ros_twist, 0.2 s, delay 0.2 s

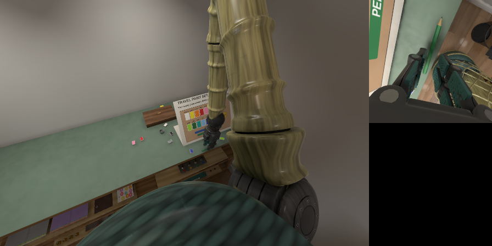R 391 -410 52, 0 0 -100, -100 9 0, 25. Base. Head -33 48. Camera 116 -44 726, 56 -37 -74, -55 -83 0

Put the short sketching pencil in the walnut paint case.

twist: {linear: {x: 0.003, y: -0.009, z: -0.071}, angular: {x: 0.00, y: 0.00, z: 0.00}}
gripper: {position: 0.025}
cmd_vel: {linear: {x: 0.000, y: 0.000}, angular: {z: 0.00}}
head: {pan: 0.00, tilt: 0.00}
